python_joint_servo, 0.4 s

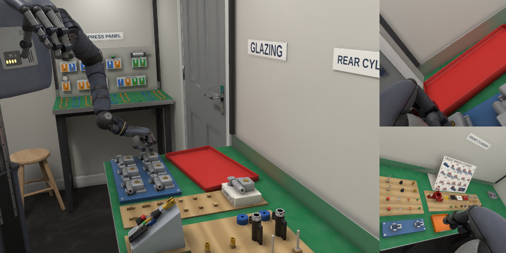R joints 98 59 -66 126 78 -97 63, 456 -222 511, 0 0 -100, 100 0 0, 96, tips 15 -12 123, 21 106 124, 4 106 125, -13 107 122, -28 104 102. L joints -49 60 -20 113 -48 -63 134, 247 453 50, 32 17 -93, -68 -64 -36, 0, tips 21 -44 80, 17 -48 124, 6 -44 74, -10 -40 66, -23 -39 60. Torso joints 875. Base. Camera 1046 -775 566, -43 86 -27, 90 44 -3
right.servo_j([1.714, 1.031, -1.156, 2.202, 1.353, -1.698, 1.106])
right.gripper.move(0.096)
right.move_thumb(0.015, -0.012, 0.123)
right.move_index(0.021, 0.106, 0.124)
right.move_middle(0.004, 0.106, 0.125)
right.move_ring(-0.013, 0.107, 0.122)
right.move_little(-0.028, 0.104, 0.102)
left.servo_j([-0.856, 1.045, -0.353, 1.974, -0.835, -1.099, 2.336])
left.gripper.move(0.000)
left.move_thumb(0.021, -0.044, 0.080)
left.move_index(0.017, -0.048, 0.124)
left.move_middle(0.006, -0.044, 0.074)
left.move_ring(-0.010, -0.040, 0.066)
left.move_little(-0.023, -0.039, 0.060)
torso.move(0.875)
base.move(0.000, 0.000, 0.000)

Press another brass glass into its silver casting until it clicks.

right.servo_j([1.717, 1.015, -1.159, 2.190, 1.350, -1.704, 1.107])
left.servo_j([-0.855, 1.062, -0.355, 1.977, -0.801, -1.087, 2.331])
left.move_thumb(0.022, -0.044, 0.081)
left.move_index(0.017, -0.050, 0.125)
left.move_little(-0.022, -0.039, 0.060)
torso.move(0.874)
base.move(0.000, 0.000, -0.001)
